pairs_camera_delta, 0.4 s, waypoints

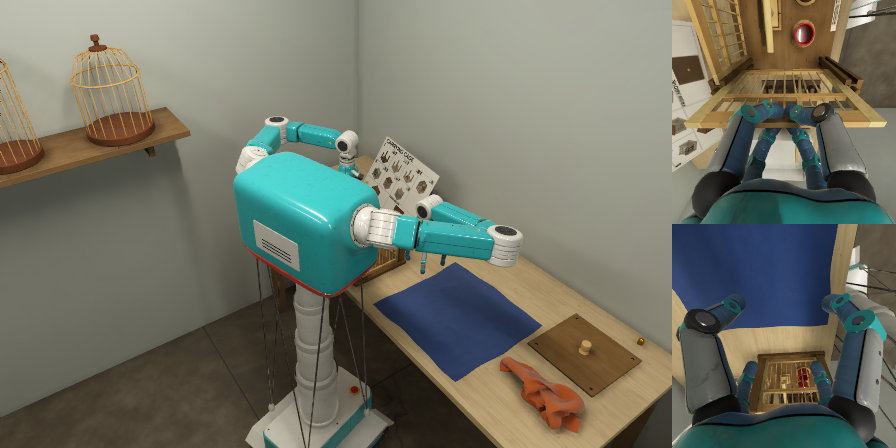R 302 121 1721, 3 81 59, -96 -14 25, 100, tips 0 -57 123, 56 0 123, 0 56 123, -56 0 123. L 47 -131 2004, 3 80 60, -22 60 -77, 8, tips 0 10 122, 10 0 122, 0 -11 122, -11 0 122. Base. Camera 1353, -2 -81 -59

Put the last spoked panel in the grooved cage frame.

R: position x=+0 y=+0 z=+0 grip=+1 thumb thumb_x=+0 thumb_y=+0 thumb_z=+0 index index_x=+0 index_y=+0 index_z=+0 middle middle_x=+0 middle_y=+0 middle_z=+0 ring ring_x=+0 ring_y=+0 ring_z=+0 | L: position x=+0 y=+9 z=+6 grip=-8 thumb thumb_x=+0 thumb_y=-12 thumb_z=-7 index index_x=-21 index_y=+0 index_z=-14 middle middle_x=+0 middle_y=+21 middle_z=-13 ring ring_x=+21 ring_y=+0 ring_z=-13 | base forward=+0 left=+0 turn_left=+0.0
